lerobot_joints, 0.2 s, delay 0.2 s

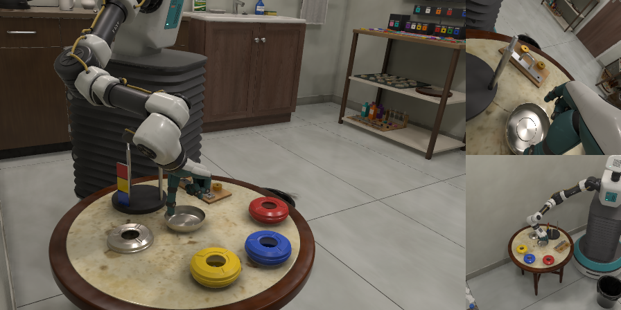R joints 20 56 76 94 -85 -89, 421 -482 561, 1 2 -100, 27 96 2, 59, tips 15 -4 124, 15 97 126, 7 44 74, -10 40 66, -22 39 60. Torso joints 138. Base. Camera 791 -1237 1030, -30 87 -38, 93 35 6
{"j1.pos": 20.4, "j2.pos": 56.1, "j3.pos": 76.1, "j4.pos": 94.1, "j5.pos": -84.9, "j6.pos": -88.6, "grip.pos": 61, "thumb_x.pos": 15.3, "thumb_y.pos": -3.7, "thumb_z.pos": 124.5, "index_x.pos": 15.1, "index_y.pos": 96.6, "index_z.pos": 125.6, "middle_x.pos": 6.5, "middle_y.pos": 43.8, "middle_z.pos": 74.1, "ring_x.pos": -9.7, "ring_y.pos": 40.1, "ring_z.pos": 66.3, "little_x.pos": -21.5, "little_y.pos": 39.0, "little_z.pos": 59.9, "t1.pos": 137.6, "forward.pos": 0.0, "left.pos": 0.0, "turn_left.pos": 0.0}

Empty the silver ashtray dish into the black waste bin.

{"j1.pos": 20.4, "j2.pos": 56.1, "j3.pos": 76.1, "j4.pos": 94.1, "j5.pos": -84.9, "j6.pos": -88.7, "grip.pos": 97, "thumb_x.pos": 15.2, "thumb_y.pos": -12.2, "thumb_z.pos": 123.5, "index_x.pos": 24.1, "index_y.pos": 106.2, "index_z.pos": 124.5, "middle_x.pos": 6.0, "middle_y.pos": 100.4, "middle_z.pos": 126.0, "ring_x.pos": -9.8, "ring_y.pos": 40.1, "ring_z.pos": 66.4, "little_x.pos": -21.4, "little_y.pos": 39.1, "little_z.pos": 60.0, "t1.pos": 137.6, "forward.pos": 0.0, "left.pos": 0.0, "turn_left.pos": 0.0}
